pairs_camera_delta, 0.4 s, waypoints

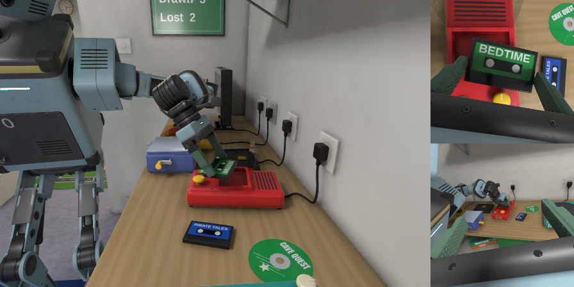R -593 -168 304, 95 -4 32, 32 23 -92, 110. L 3 49 625, 54 83 13, -29 32 -90, 99. Camera 366, 0 -94 -33

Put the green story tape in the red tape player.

R: position x=+0 y=+0 z=+0 | L: position x=+0 y=-7 z=+28 rotation rx=+0.0 ry=-14.2 rz=-5.1 grip=-3
